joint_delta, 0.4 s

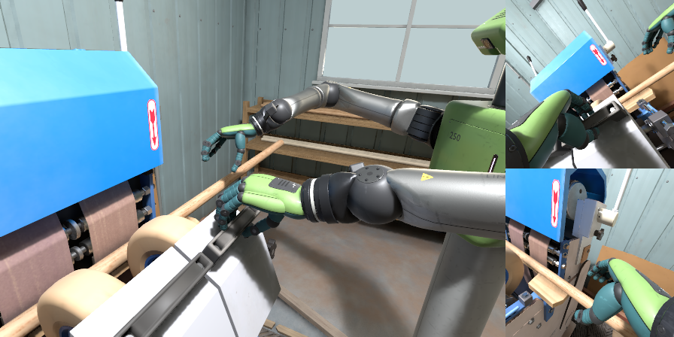R joints 104 53 -104 103 -133 48 -86, 673 -212 1131, 37 34 -87, 92 -29 27, 72, tips 15 4 125, 21 91 126, 4 90 125, -12 90 121, -27 89 109. L joints -63 129 58 105 40 -16 68, 650 149 1157, 46 -28 -84, -72 44 -54, 20, tips 16 -29 124, 22 -64 126, 4 -65 125, -13 -65 121, -28 -61 109. Camera 693 572 1422, -13 -92 -37, -99 13 4

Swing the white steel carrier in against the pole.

R499500500498501499499499t500500500i500500500m500500500r500500500l499503499 L543537444479515523529485t503473489i499516494m500508497r500504499l500503499
